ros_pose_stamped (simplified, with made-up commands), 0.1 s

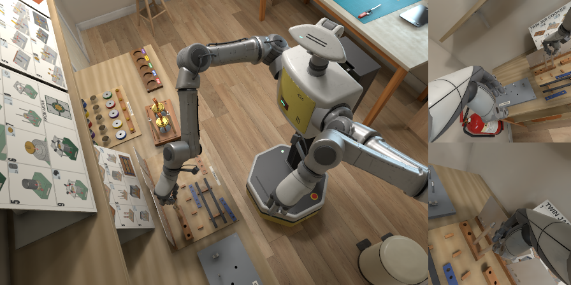R 735 102 1014, 0 0 -100, 87 50 0, 3, tips 17 39 134, 26 57 135, 7 60 135, -11 43 65. L 426 362 1254, 0 0 -100, -96 -26 0, 35, tips 14 -25 134, 26 -77 136, 7 -77 135, -11 -43 71. Base. Camera 659 554 2061, -15 -50 -85, -90 42 -8
right_pose: {position: {x: 0.7346, y: 0.1024, z: 1.0141}, orientation: {x: 0.502, y: 0.865, z: 0.000, w: 0.001}}
right_gripper: {position: 0.0034}
right_thumb: {thumb_x: 0.0167, thumb_y: 0.0390, thumb_z: 0.1336}
right_index: {index_x: 0.0258, index_y: 0.0569, index_z: 0.1351}
right_middle: {middle_x: 0.0072, middle_y: 0.0603, middle_z: 0.1353}
right_ring: {ring_x: -0.0107, ring_y: 0.0434, ring_z: 0.0648}
left_pose: {position: {x: 0.4259, y: 0.3623, z: 1.2543}, orientation: {x: 0.795, y: -0.606, z: 0.002, w: 0.001}}
left_gripper: {position: 0.0354}
left_thumb: {thumb_x: 0.0144, thumb_y: -0.0251, thumb_z: 0.1343}
left_index: {index_x: 0.0258, index_y: -0.0768, index_z: 0.1357}
left_middle: {middle_x: 0.0073, middle_y: -0.0767, middle_z: 0.1352}
left_ring: {ring_x: -0.0107, ring_y: -0.0434, ring_z: 0.0712}
base: {forward: 0.0000, left: 0.0000, turn_left: 0.000}

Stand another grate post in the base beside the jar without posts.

right_pose: {position: {x: 0.7347, y: 0.1027, z: 1.0141}, orientation: {x: 0.502, y: 0.865, z: 0.000, w: 0.001}}
right_gripper: {position: 0.0000}
right_thumb: {thumb_x: 0.0168, thumb_y: 0.0494, thumb_z: 0.1305}
right_index: {index_x: 0.0237, index_y: 0.0509, index_z: 0.1327}
right_middle: {middle_x: 0.0068, middle_y: 0.0544, middle_z: 0.1329}
right_ring: {ring_x: -0.0107, ring_y: 0.0444, ring_z: 0.0618}
left_pose: {position: {x: 0.4261, y: 0.3623, z: 1.2542}, orientation: {x: 0.795, y: -0.606, z: 0.002, w: 0.001}}
left_gripper: {position: 0.0351}
left_thumb: {thumb_x: 0.0138, thumb_y: -0.0251, thumb_z: 0.1343}
left_index: {index_x: 0.0258, index_y: -0.0759, index_z: 0.1356}
left_ring: {ring_x: -0.0106, ring_y: -0.0434, ring_z: 0.0713}
